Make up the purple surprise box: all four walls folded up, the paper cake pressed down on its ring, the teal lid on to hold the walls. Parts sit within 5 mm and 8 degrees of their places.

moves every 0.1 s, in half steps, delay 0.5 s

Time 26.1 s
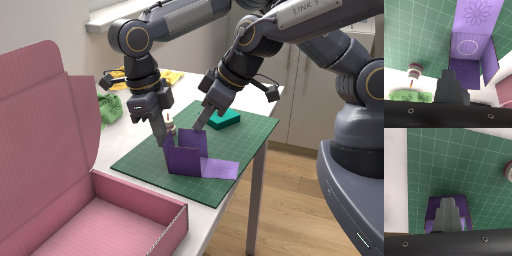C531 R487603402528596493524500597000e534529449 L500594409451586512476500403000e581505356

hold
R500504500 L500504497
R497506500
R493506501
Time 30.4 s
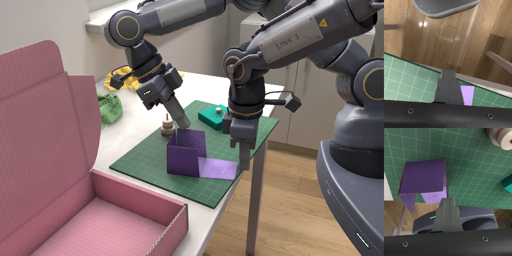C531 R495594409549586489523500597000e534530452 L525613396503600499477500403000e570510352

L491480502503500508500
L488468502504500512500
L484462502504498515500
R506506501 L477458506504498517500
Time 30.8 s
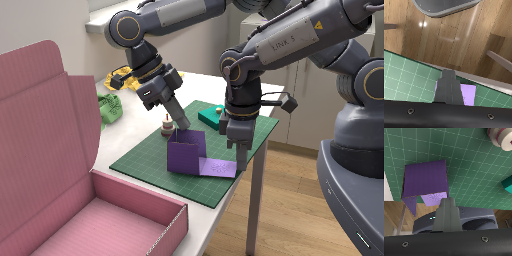C531 R495594409549587489523500597000e534530452 L524613397504600499477500403000e568511352

L467460506503500520500
R505506503500500500500 L447466504506500523500
L430484499506500523500
R506504501 L421504497507500528500
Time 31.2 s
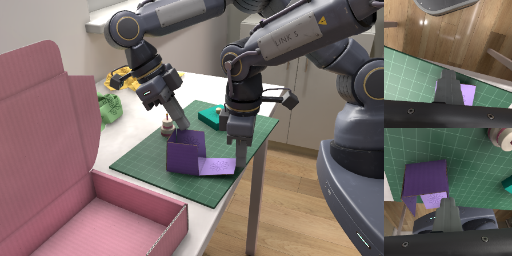C531 R495594409549587489523500597000e534530452 L523609397500600500477500403000e572508350

L423518500508500532500
L436530503508500532500
L452538507507500531500
R505504496 L469536507503500520500
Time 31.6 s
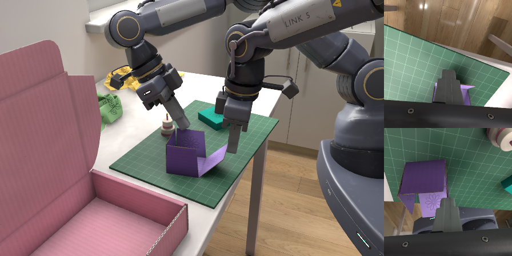C531 R495594410548587488523500597000e534530453 L515601398486599504477500403000e574507349

R503504495 L485528504502500509500
L494516499
L503504498
L506504498
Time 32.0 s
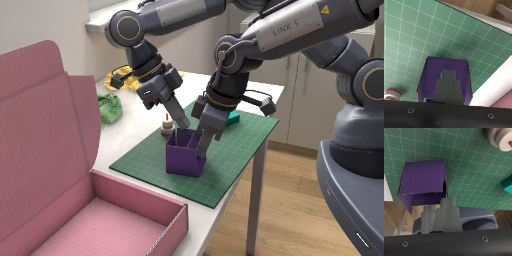C531 R495594410549587488523500597000e534529453 L499606398465593509477500403000e572509354

L509504495
L512504496
hold
L510504497
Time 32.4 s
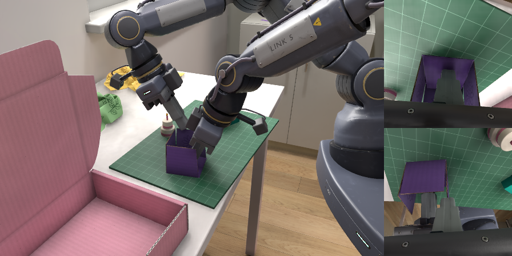C531 R495594409548587488523500597000e534530453 L496611399459591510477500403000e571511356

hold
hold
hold
L525492496
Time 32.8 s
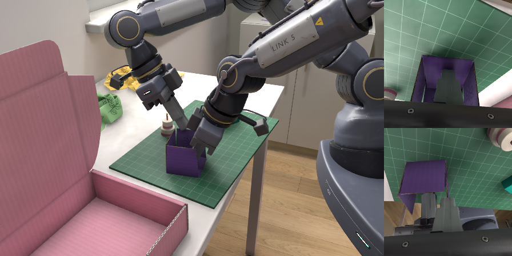C531 R495594409549587488523500597000e534530453 L497611399458590510477500403000e572510356

L540478496
L540458496
L535452493
R503500498 L534456491
R502494499 L535462490500500497500
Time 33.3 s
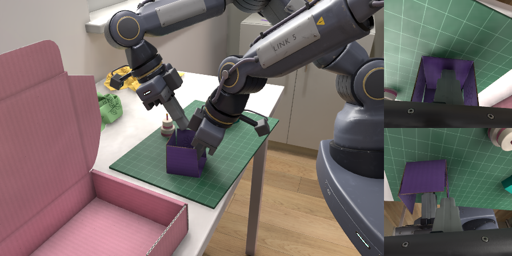C531 R495594409549587488523500597000e534530453 L497611399458590510477500403000e573509356

R497480500501500502500 L535444490497500490500
R487468500501500504500 L537424486495500481500
R453468505503500513500 L544426459495500471500
R426478513506502521534 L548444426493500465500
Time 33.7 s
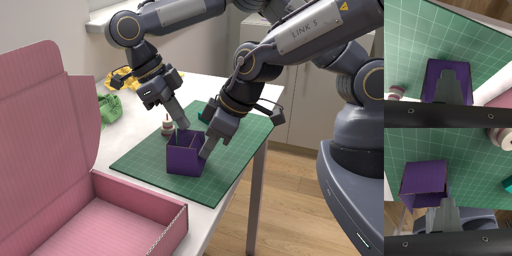C531 R495594409549587488523500597000e534530453 L505603398459591510477500403000e581504351

R443490525509510524500 L552458395490500462500
R477496536514520524500 L555466382490500462500
R499498547517534525500 L545478403493500469500
R503502552520546525500 L531486429495500478500
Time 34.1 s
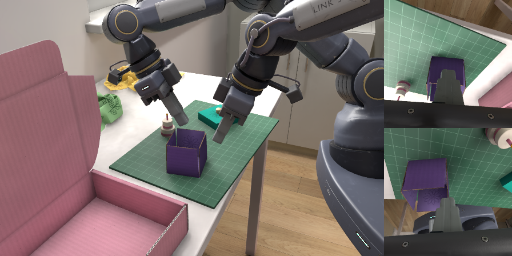C531 R492590409547588489523500597000e534530450 L513590395468594508477500403000e586500342

R504504553519554523500 L515494465
R504506553516558523500
R503506546512552521500 L503500498
R503510539509544518500
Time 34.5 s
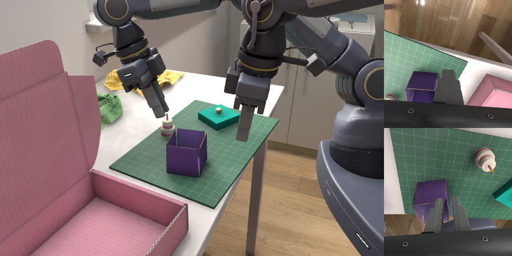C531 R482588416530595493533497594028e538525452 L523582374493600502477500403000e589499329

R502526532507536515500
R503540523504526512500
R503530513502514509500
hold
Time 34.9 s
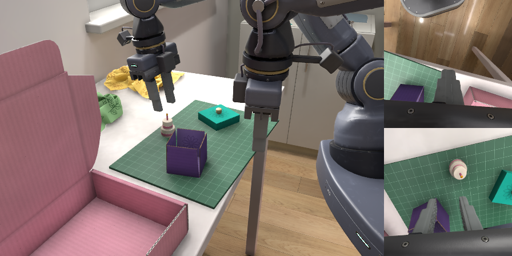C531 R483589427511599497568494573034e549516457 L526580367500600500477500403000e590499327

R503498500
hold
hold
R500520500
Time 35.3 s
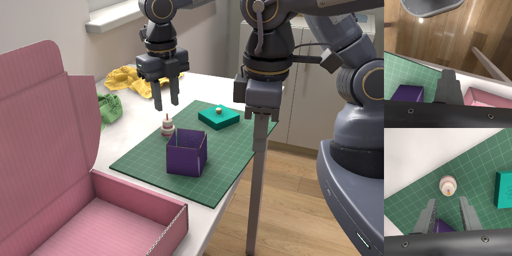C531 R483596433501600500584499555034e553514459 L526581367500600500477500403000e590499327

R497542500502500499497
R498546501
R502536499500500500500
R504526499
R502518499500500500497
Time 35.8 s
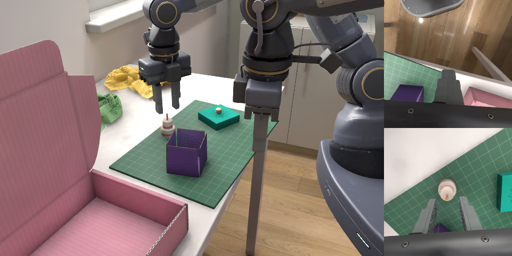C531 R483596433499600500584500554034e553514459 L526580367500600500477500403000e590499327

R502510499
R502502499500500500497
hold
R502498499500500500497
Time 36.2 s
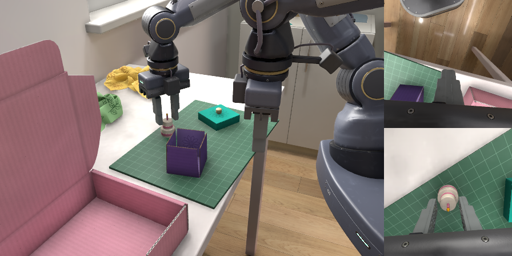C531 R483606433500600500584499554031e550517459 L526581367500600500477500403000e590499327

hold
R502496499
R502482499498500501496
R502464499498500501509
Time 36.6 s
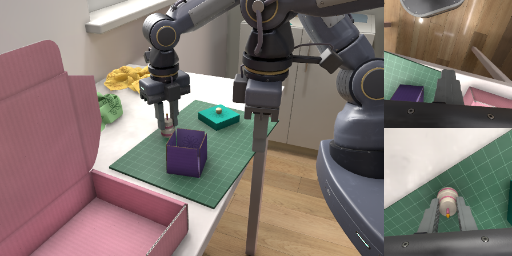C531 R483608433501600500584499554025e549517459 L526581367500600500477500403000e590499327

R503438498
R505420493
R508422484503502500500
R513440469
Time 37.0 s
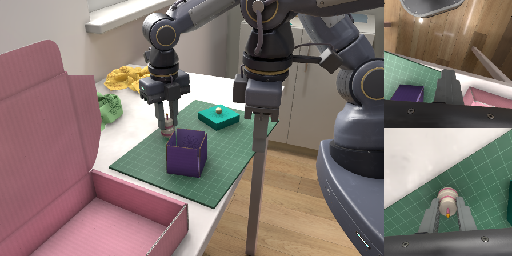C531 R483606433500600500584500554024e550517459 L526581367500600500477500403000e590499327

R524460437500502500500
R535476413
R539490405500502500500
R535500413500504500500
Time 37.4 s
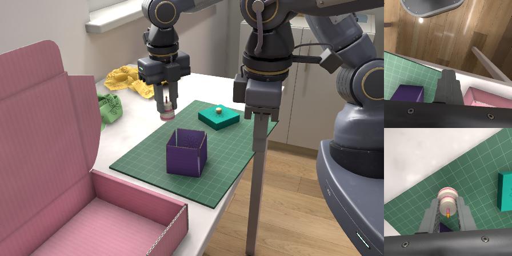C531 R483592432500600500584500554024e554513459 L526580367500600500477500403000e590499327

R534506417
R529508428
R520506451
R513504474
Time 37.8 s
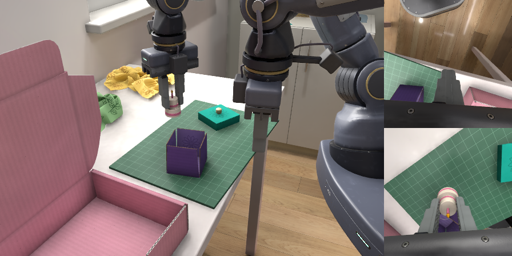C531 R489586416500600500585500553024e556510454 L526581367500600500477500403000e590499327

R505502491
R503500498500502500500
R500498500
R501498502500500500500
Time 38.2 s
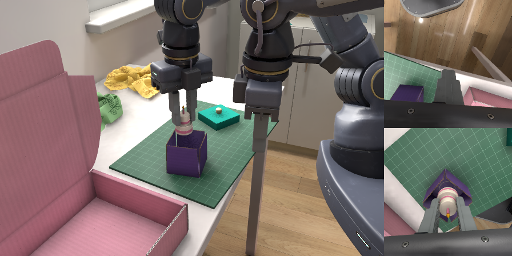C531 R495588401500600500586500551024e554510448 L526581367500600500477500403000e590499327

hold
R503500500
R502516499
R502536499e485512504
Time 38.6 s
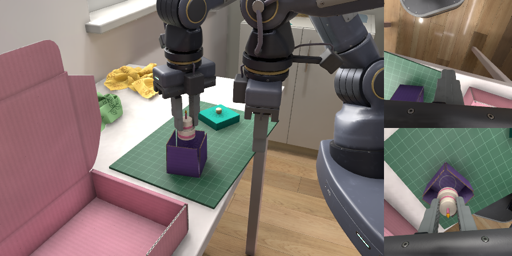C531 R495588400500600500586500551024e554510448 L526581367500600500477500403000e590499327

R503554500
R503562500
R502558499
R500550500
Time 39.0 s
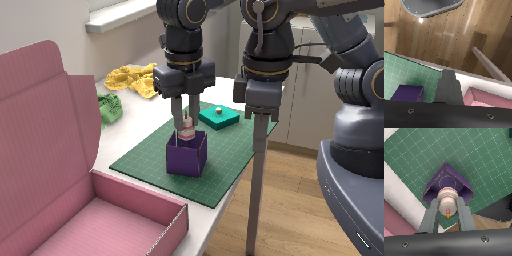C531 R495590400500600500586500551024e554510448 L526580367500600500477500403000e590499327

R503538500
R503524500
R502516499
R502514499
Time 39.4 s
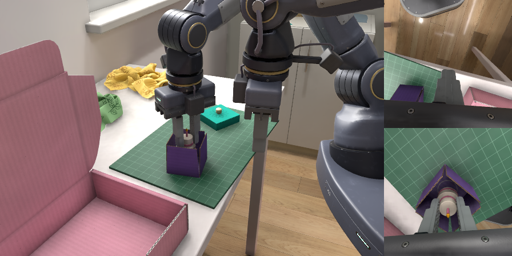C531 R495602400500600500586500551024e549513448 L526581367500600500477500403000e590499327

R502514499500500500509
L500500500
hold
hold
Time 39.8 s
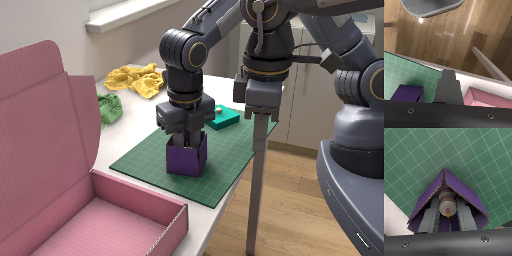C531 R495607400500600500586500551025e548515448 L526580367500600500477500403000e590499327

hold
hold
hold
R503498500
R503488500
R503486500
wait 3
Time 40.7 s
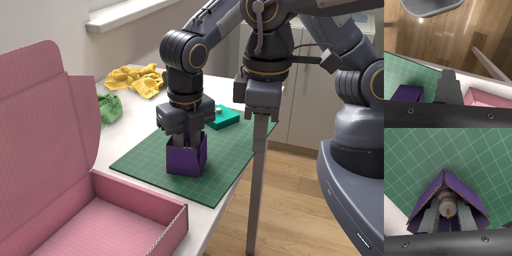C531 R495608400500600500586500551025e547515448 L526581367500600500477500403000e589499327

R502504499
R500508500500500500510
R500506500500500500507
hold
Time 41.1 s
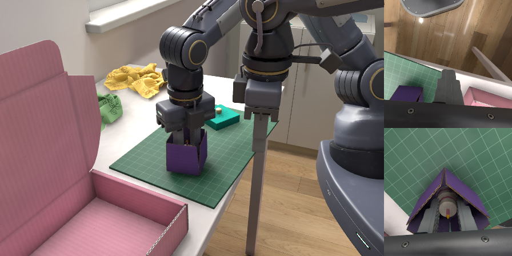C531 R495606400500600500586500551025e548514448 L526581367500600500477500403000e590499327

hold
hold
hold
R503496500
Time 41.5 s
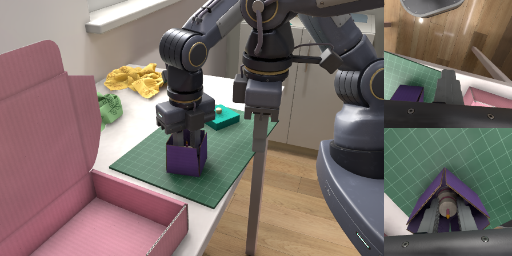C531 R495607400500600500586500551030e548515448 L526581367500600500477500403000e590499327

R503476500
R503452500
R502430499
R502420503500500500497
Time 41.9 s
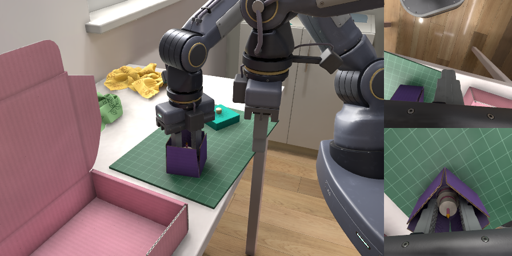C531 R495607400500600500586500551032e548515448 L526581367500600500477500403000e590499327

R510444523
R522478547500502500500
R535494582500502500497
R544496606500502500500
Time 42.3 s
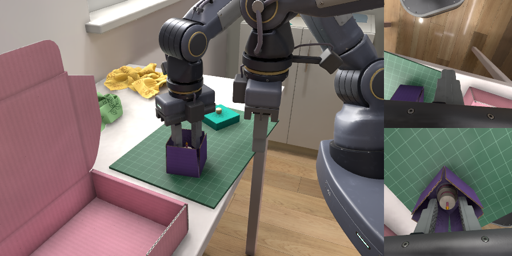C531 R495599400500600500586500551032e551512448 L526581367500600500477500403000e590499327

R549498619500504500500
R549500612
R544504600502502499500
R536512584502502499500
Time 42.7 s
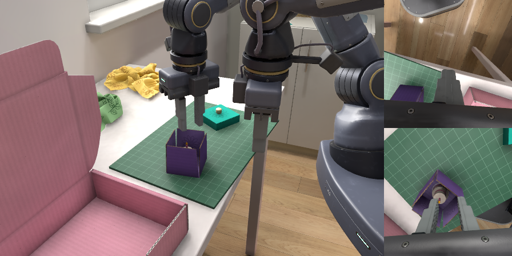C531 R499591410500600500586500550026e560508454 L526581367500600500477500403000e590499327

R531528575
R528540567500502500500
R523540551
R515530532500502500500
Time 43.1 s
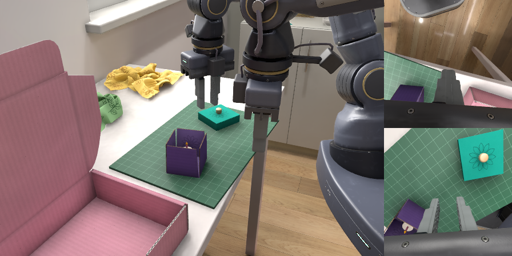C531 R509591434500600500587500549026e577504462 L526581367500600500477500403000e590499327

R508514514
hold
R502498499
hold
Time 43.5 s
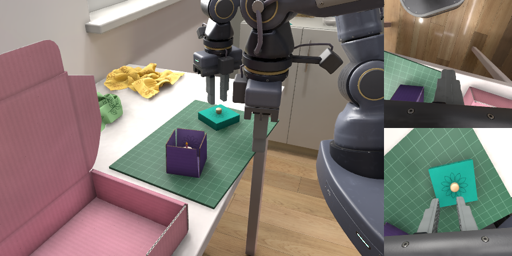C531 R515599448500600500588500547026e582503463 L526581367500600500477500403000e589499327

R502502499
R500510500
R500520500
R500526497
R502526499500500500487
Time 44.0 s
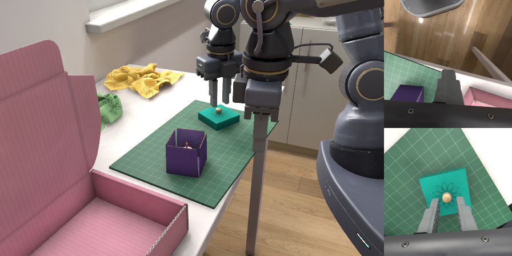C531 R516601450500600500588500547026e582503463 L526581367500600500477500403000e589499327

R502514499
R502504499
hold
R502496499
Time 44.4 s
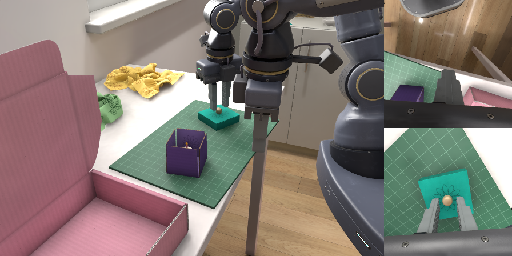C531 R515605450500600500588500547026e580504464 L526581367500600500477500403000e589499327

R502484499
R500468497
R498454488501496502500
R494444474500488503500
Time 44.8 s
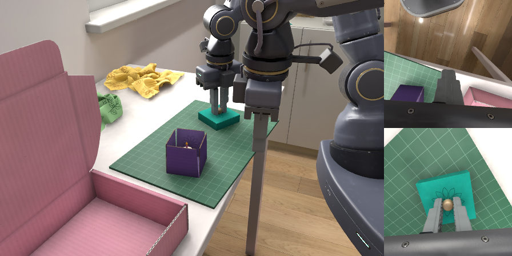C531 R515607450500600500588500547015e578504464 L526581367500600500477500403000e589499327

R486440447498478504500
R477440423497468505500
R475448410498462507500
R472460407498460507500
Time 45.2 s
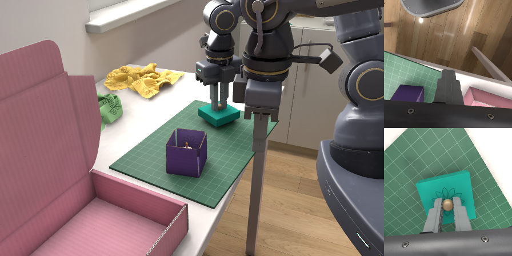C531 R515601449500600500588500548015e581503463 L526581367500600500477500403000e589499327

R471476403498458507500
R470488401499458508500
R471492400499458508500
R475494410499462508500
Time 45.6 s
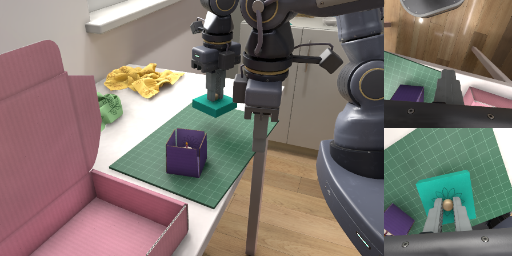C531 R510589435496600498576504565015e581503462 L526581367500600500477500403000e589499327

R482496433499472506500
R488496456498482504500
R495498481500492503500
hold
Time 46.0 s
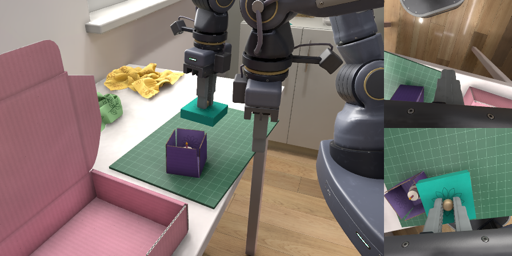C531 R504586414492600496551508585015e570505459 L526581367500600500477500403000e589499327

hold
hold
hold
R498506497
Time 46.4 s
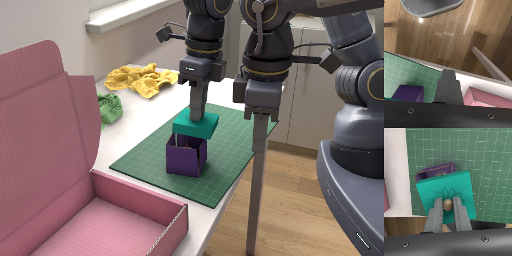C531 R500585403490599494538509592015e564507456 L526581367500600500477500403000e590499327

R493514495
R489516493
R489510493498498501500
R488504492
R488500492
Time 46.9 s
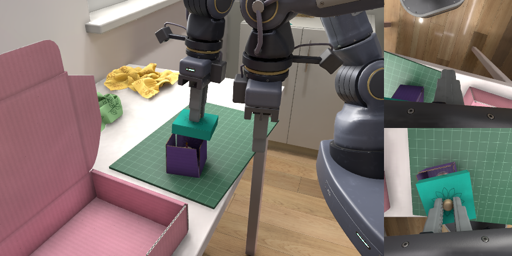C531 R500586403490599494538509592015e564507456 L526581367500600500477500403000e590499327

R490498490
R491498492502500499500
R492500493503500495500
R496504495507500489500
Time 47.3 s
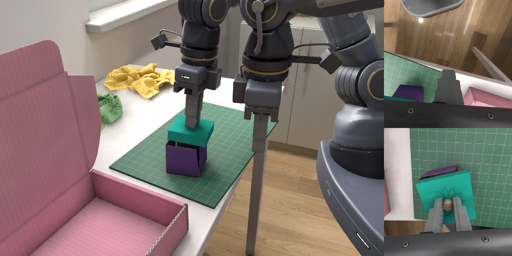C531 R497589402489599493537510592015e561508455 L526581367500600500477500403000e590499327

R499508498507502487500
R502510499507500487500
R503512500507500492500
R504512502503500498500
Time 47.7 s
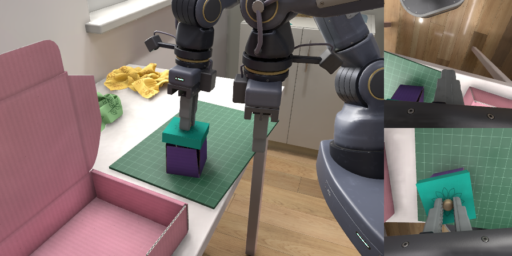C531 R495589400491599495537508593015e557510453 L526581367500600500477500403000e590499327

R504508502
hold
hold
R500504500
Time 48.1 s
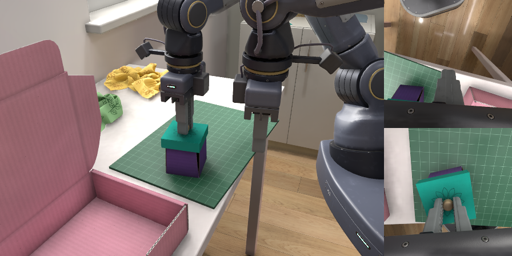C531 R495591400500600500538500593015e552512450 L526581367500600500477500403000e590499327

R500510500
R502514499
R503512500
R503506500
hold
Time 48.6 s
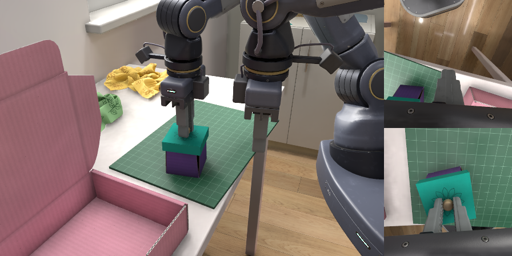C531 R495592400500600500538500593015e551512450 L526581367500600500477500403000e590499327

hold
R503502500500500500509
R503498500500500500540
R503498500500500500540
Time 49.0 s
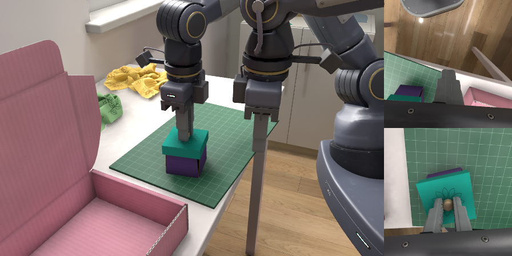C531 R495595400500600500538500593015e551513450 L526581367500600500477500403000e590499327

R502498499500500500540
R502498499500500500536
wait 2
R501494502
R501470502
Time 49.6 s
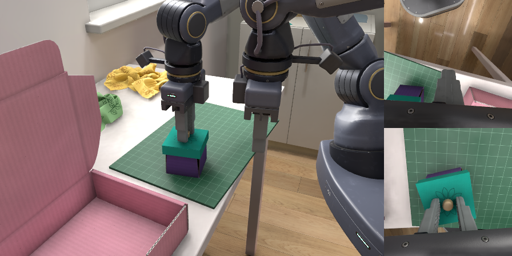C531 R495595400500600500538500593039e551513450 L526581367500600500477500403000e590499327

R502448499
R503458498
hold
hold
